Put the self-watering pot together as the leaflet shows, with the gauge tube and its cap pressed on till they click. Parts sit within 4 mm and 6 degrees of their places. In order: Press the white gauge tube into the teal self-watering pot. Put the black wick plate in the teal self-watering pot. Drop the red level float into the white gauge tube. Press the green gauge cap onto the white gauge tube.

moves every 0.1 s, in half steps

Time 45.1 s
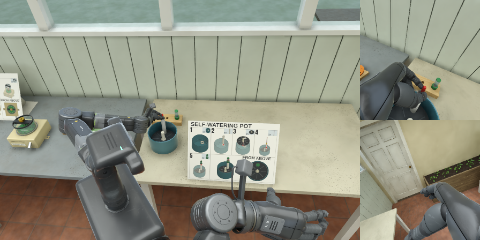C544 R558644330553556563580493440096t515488623i521606624m504606625r487607622l472604602e493645243 L461751522565564540553501415000t515464625i516440625m507457570r490459562l479461557e370700466

L487456491t500503500i499497500
L476444499501504498500t500510500i499491500m500500502r500500502l500500501
L468450513501510498500t500515500i500486500l500500502
L466490548500522500500t500517500i500485500
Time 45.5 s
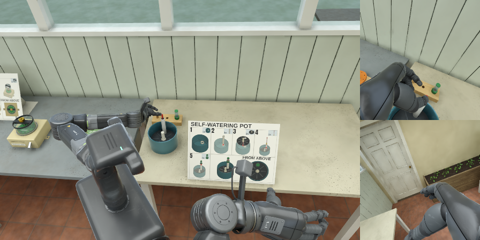C544 R557644330553556564580493440096t515488623i521606624m504606625r487607622l472604602e493645243 L456742523567564538549500413018t515475625i515429625m507457572r490459564l478461558e364702460

L473534576499534502500i500491500m499500502r500500502l500500502
L487562593500540500500
L504568595500542500500m500500502r500501501
L525570590500542500500
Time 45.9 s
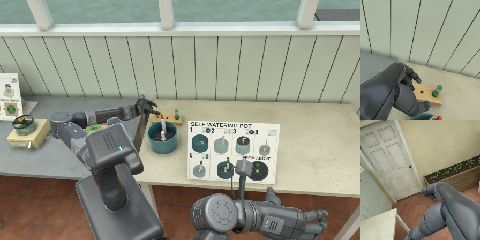C544 R557644330553556564580493440096t515488623i521606624m504606625r487607622l472604602e493645243 L454753539574564519524500403029t515484625i515423625m506457574r490459566l478461559e364700460

L542568583500542500500
L558562574500538500500
L566556564500534500500
L561544548499528502500
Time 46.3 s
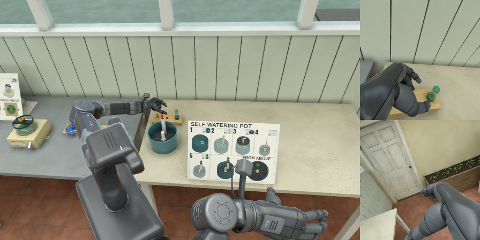C544 R558644330553556563580493440096t515488623i521606624m504606625r487607622l472604602e493645243 L465765552577564499499500400030t515484625i515423625m507457574r490460566l478461559e382697474

L547530531499518502500
L527514514500508500500
L512506504
L503500499502500501500
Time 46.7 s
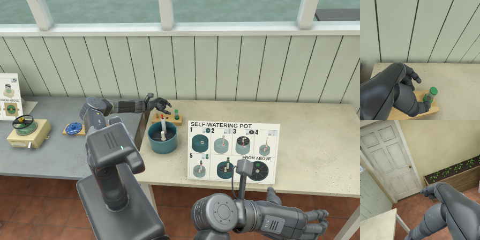C544 R558644330553556564580493440096t515488623i521606624m504606625r487607622l472604602e493645243 L469768555577564495493500400030t515484625i515423625m507457574r490460566l478461559e392698479

hold
L503500499
hold
L509504500t500494500i500505500
L522512498
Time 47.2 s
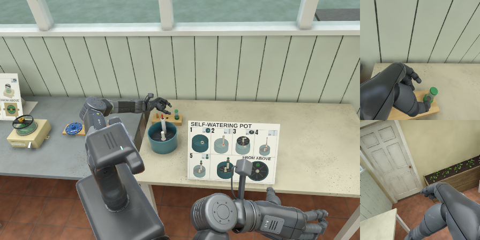C544 R557644330553556563580493440096t515488623i521606624m504606625r487607622l472604602e493645243 L469768555577564495493500400028t515483625i515423625m507457574r490460566l478461559e393698479

L531520496t500494500i500505500
L536524496499500502500t500495500i500505500
L533524497t500495500i500505500
L532522499t500495500i500505500
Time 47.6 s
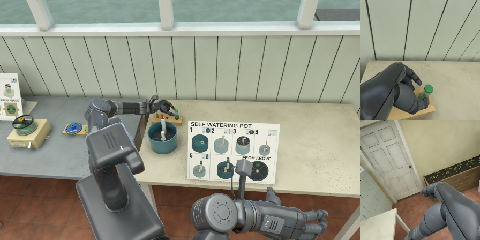C544 R558644330553556563580493440096t515488623i521606624m504606625r487607622l472604602e493645243 L475772555576564494493500400018t515476625i515430625m507457574r490460566l478461559e398701480

L523518499t500495500i500505500
L514508499t500495500i500505500
Lt500495500i500505500
Lt499495500i500505500
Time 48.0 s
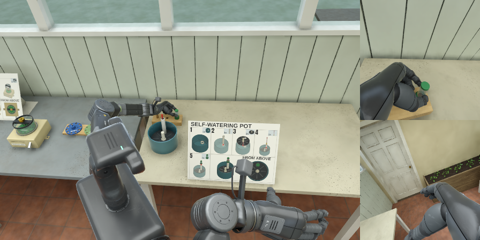C544 R558644330553556563580493440096t515488623i521606624m504606625r487607622l472604602e493645243 L478775555576564495493500400010t515471625i515435626m507457574r490460566l478461559e400703481

Lt500498499i500502499
Lt501494498i501506498m500500499r500500499l501500499
Lt501492497i501507497m500500497r500500497l501500497
Li501507498
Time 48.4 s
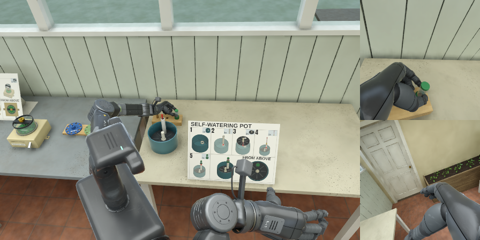C544 R558644330553556563580493440096t515488623i521606624m504606625r487607622l472604602e493645243 L478775555576564495493500400008t515469624i515437625m507457573r490460565l479461558e400703481

Lm500500497r500500497
Lm500500497r500500497l500500498
L501496498m500500497l500500498
Lm500500497r500500497l500499498
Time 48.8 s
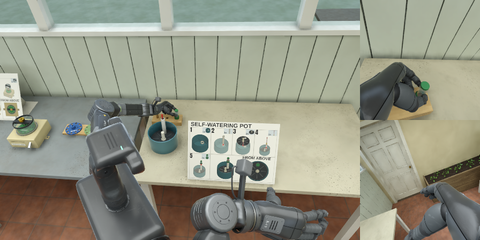C544 R558644330553556563580493440096t515488623i521606624m504606625r487607622l472604602e493645243 L478775555576564495493500400008t515469624i515437625m507456569r491460561l479461555e400703481

Lm500500497l500499498
hold
Lm500500497r499499499l500499498
L503496499
L504478497
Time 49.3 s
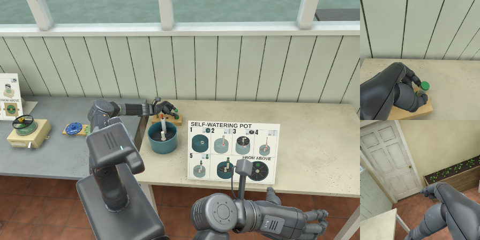C544 R558644330553556563580493440096t515488623i521606624m504606625r487607622l472604602e493645243 L478775554576564495493500400008t515469624i515437625m507456565r490459558l478459553e400703481

L504458497m500499499r500499499
L505442496
L504440493
L504440488
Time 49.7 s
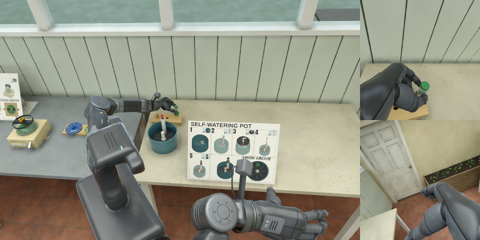C544 R558644330553556563580493440096t515488623i521606624m504606625r487607622l472604602e493645243 L478766554576564495493500400008t515469624i515436625m507455564r490459558l478459552e397697480

L505448478500498500500
L509456466500494500500
L513464455500494500500
L510462447500494500500
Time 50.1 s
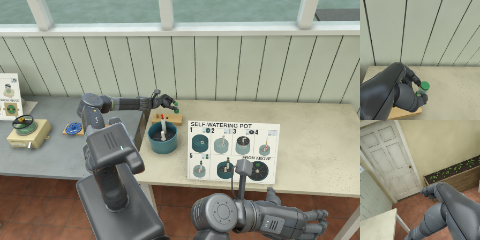C544 R558644330553556563580493440096t515488623i521606624m504606625r487607622l472604602e493645243 L479757548577564498497500400008t515469624i515437625m507455564r490458558l478459552e390692478

L504450432499492502500
Re501500498 L494434422499490502500e420540455
L479426421500488500500e421532452
L460422427500488500500
